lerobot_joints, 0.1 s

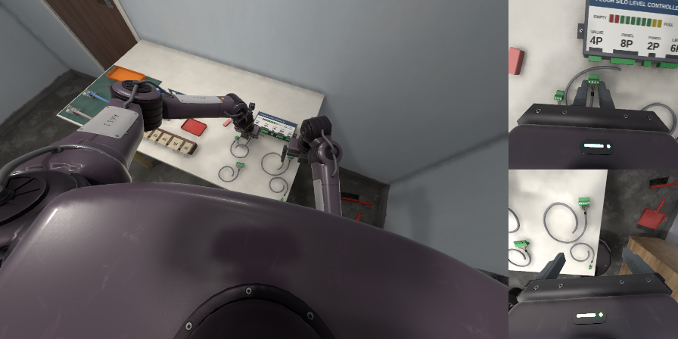R joints 2 -6 -15 104 -16 -108 31, 435 -86 149, 0 0 -100, 0 -100 0, 110. L joints 67 26 -106 66 -40 -18 116, 592 145 32, 33 -6 -94, -18 -98 -1, 20. Torso joints 845. Camera 113 14 752, 38 9 -92, 23 -97 0
{"right_j1.pos": 2.1, "right_j2.pos": -5.8, "right_j3.pos": -14.9, "right_j4.pos": 104.2, "right_j5.pos": -16.4, "right_j6.pos": -108.4, "right_j7.pos": 30.7, "right_grip.pos": 100, "left_j1.pos": 67.2, "left_j2.pos": 25.7, "left_j3.pos": -105.8, "left_j4.pos": 65.6, "left_j5.pos": -40.3, "left_j6.pos": -18.3, "left_j7.pos": 116.0, "left_grip.pos": 18, "t1.pos": 845.1}

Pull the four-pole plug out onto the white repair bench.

{"right_j1.pos": 2.1, "right_j2.pos": -5.8, "right_j3.pos": -14.9, "right_j4.pos": 104.3, "right_j5.pos": -16.3, "right_j6.pos": -108.4, "right_j7.pos": 30.7, "right_grip.pos": 100, "left_j1.pos": 66.3, "left_j2.pos": 25.1, "left_j3.pos": -106.0, "left_j4.pos": 64.5, "left_j5.pos": -39.3, "left_j6.pos": -18.3, "left_j7.pos": 115.5, "left_grip.pos": 0, "t1.pos": 845.1}
